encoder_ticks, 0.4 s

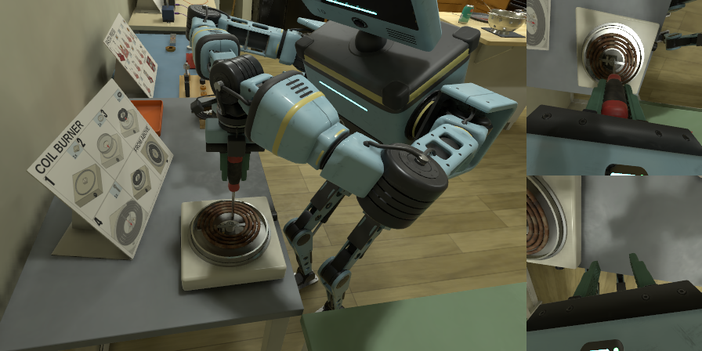R joints 128 40 -97 124 97 -85 81, 403 -143 159, 0 1 -100, 2 -100 -1, 50. L joints 124 19 -80 91 98 -102 -42, 498 53 243, 0 0 -100, -90 44 0, 29. Torso joints 405. Base. Camera 762 506 681, -46 -61 -64, -84 54 8
3509,2506,940,3453,3156,1082,2971,50,3462,2264,1134,3085,3158,890,1565,29,405,0,0,2048

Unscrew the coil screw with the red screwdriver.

3510,2506,942,3454,3158,1081,2971,50,3448,2260,1152,3080,3144,876,1216,0,404,0,0,2048
